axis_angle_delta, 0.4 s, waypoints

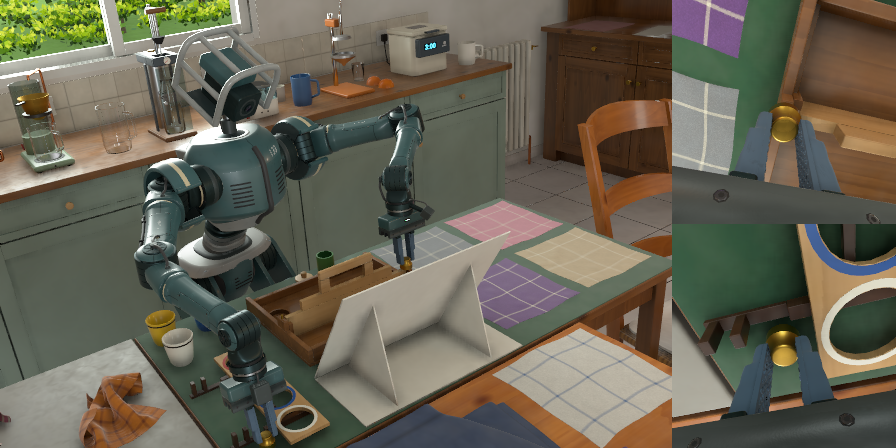R 629 -457 30, 19 -5 -98, 23 97 0, 22. L 483 146 98, 8 -2 -100, -21 -98 0, 22. Base. Camera 1496 -1047 901, -66 63 -41, 72 69 -9

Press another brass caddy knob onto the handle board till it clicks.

right position: 0.1 0.0 -0.1; rotation: -0.26 0.96 -0.05 0.1; gripper: 0.0
left position: 0.0 0.0 -1.9; rotation: -0.23 0.97 -0.10 0.6; gripper: 0.0
base: 0.0 0.0 0.0
